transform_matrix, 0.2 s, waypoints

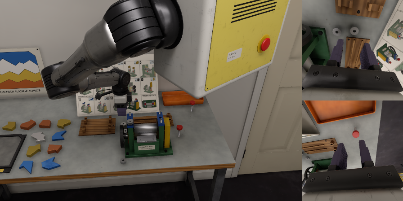R 369 -300 189, 0 0 -100, -52 -86 0, 30. L 439 66 102, -1 0 -100, 82 -57 0, 40. Base. Camera -422 521 830, 66 -48 -57, -59 -81 -1
right matrix: 0.855 -0.518 -0.001 0.369 -0.518 -0.855 -0.003 -0.300 0.000 0.003 -1.000 0.189; gripper: 0.030
left matrix: 0.573 0.819 -0.007 0.439 0.819 -0.573 -0.002 0.066 -0.006 -0.005 -1.000 0.102; gripper: 0.040
base: 0.000 0.000 0.000

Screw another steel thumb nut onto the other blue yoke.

right matrix: 0.855 -0.518 -0.001 0.369 -0.518 -0.855 -0.002 -0.300 0.000 0.002 -1.000 0.189
left matrix: 0.523 0.852 0.001 0.444 0.852 -0.523 -0.004 0.064 -0.002 0.003 -1.000 0.072
